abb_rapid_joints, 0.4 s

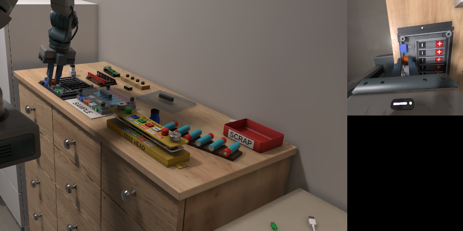R joints -12 37 27 115 -5 29 -47, 412 302 934, -11 21 -97, 99 -6 -12, 17. Torso joints 585. Base. Camera -175 -922 1336, 65 67 -36, 74 -67 7
MoveAbsJ [-12.1,36.6,27.3,115.4,-4.6,29.4,-47.4], vmax, fine, tool0;
g_MoveTo 16.9;
Set_torso [585.3];
Set_base [0.0,0.0,0.0];

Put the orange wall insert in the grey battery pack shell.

MoveAbsJ [-12.5,36.1,27.4,116.8,-4.5,28.3,-46.9], vmax, fine, tool0;
g_MoveTo 0.0;
